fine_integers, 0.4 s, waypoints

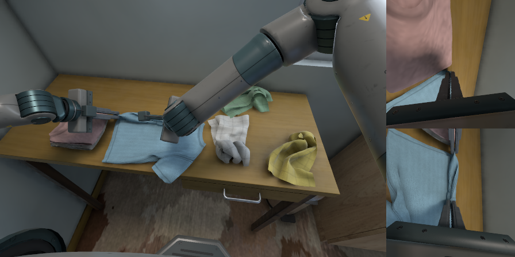R 542 157 886, 54 34 -77, 83 -10 54, 5. L 555 359 880, 60 -28 -75, 80 10 59, 4. Base. Head 7 53. Camera 129 12 1414, 60 7 -80, 12 -99 0
54241,15715,88595,19953,19926,9874,529,55507,35910,87972,17313,17329,3125,427,0,0,0,1219,9205

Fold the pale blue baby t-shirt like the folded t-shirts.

53211,15720,87160,19468,19490,10695,0,54800,35863,87043,17007,16970,4036,549,-10,-21,0,1202,9188
